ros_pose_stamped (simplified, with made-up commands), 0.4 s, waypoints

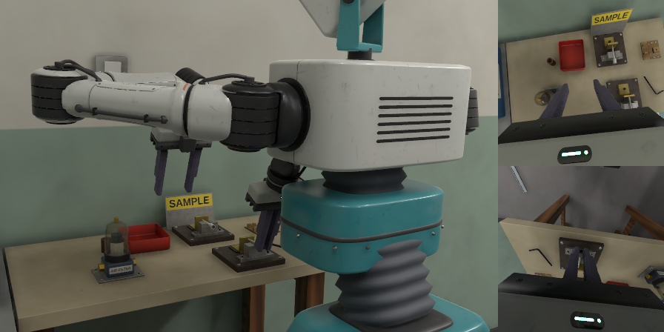R 329 20 860, 38 -1 -93, 5 100 0, 11. L 468 185 983, 39 -2 -92, -4 -100 0, 63. Base. Camera -609 636 1249, 84 -51 -18, -52 -86 2
right_pose: {position: {x: 0.3293, y: 0.0201, z: 0.8599}, orientation: {x: 0.023, y: 0.981, z: -0.002, w: 0.192}}
right_gripper: {position: 0.0112}
left_pose: {position: {x: 0.4682, y: 0.1847, z: 0.9831}, orientation: {x: 0.980, y: -0.020, z: 0.199, w: 0.004}}
left_gripper: {position: 0.0627}
base: {forward: 0.0000, left: 0.0000, turn_left: 0.000}

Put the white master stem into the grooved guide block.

right_pose: {position: {x: 0.3313, y: 0.0208, z: 0.8522}, orientation: {x: 0.023, y: 0.981, z: -0.006, w: 0.190}}
right_gripper: {position: 0.0085}
left_pose: {position: {x: 0.4682, y: 0.1849, z: 0.9834}, orientation: {x: 0.980, y: -0.020, z: 0.199, w: 0.004}}
base: {forward: 0.0001, left: -0.0001, turn_left: 0.000}
